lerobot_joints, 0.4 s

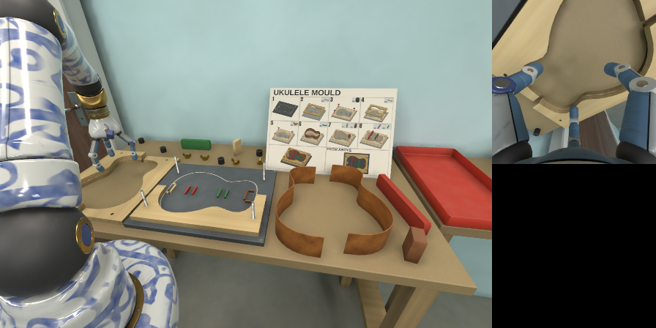R joints -29 38 7 84 -5 60 -75, 499 289 96, -2 -1 -100, -37 93 0, 102, tips 0 -60 146, 51 29 146, -51 30 146. Torso joints 500. Base. Camera -77 -302 463, 84 20 -51, 21 -98 -4
{"j1.pos": -28.9, "j2.pos": 37.8, "j3.pos": 6.6, "j4.pos": 83.6, "j5.pos": -4.6, "j6.pos": 59.8, "j7.pos": -75.1, "grip.pos": 72, "thumb_x.pos": 0.0, "thumb_y.pos": -59.8, "thumb_z.pos": 146.1, "index_x.pos": 51.0, "index_y.pos": 29.4, "index_z.pos": 146.4, "middle_x.pos": -51.0, "middle_y.pos": 29.5, "middle_z.pos": 146.2, "t1.pos": 499.7, "forward.pos": 0.0, "left.pos": 0.0, "turn_left.pos": 0.0}

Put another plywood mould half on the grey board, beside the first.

{"j1.pos": -33.9, "j2.pos": 55.5, "j3.pos": 13.1, "j4.pos": 50.8, "j5.pos": -11.0, "j6.pos": 74.9, "j7.pos": -95.4, "grip.pos": 72, "thumb_x.pos": 0.0, "thumb_y.pos": -60.0, "thumb_z.pos": 146.1, "index_x.pos": 51.3, "index_y.pos": 29.5, "index_z.pos": 146.4, "middle_x.pos": -50.5, "middle_y.pos": 28.9, "middle_z.pos": 146.2, "t1.pos": 499.8, "forward.pos": 0.0, "left.pos": -0.1, "turn_left.pos": 0.0}
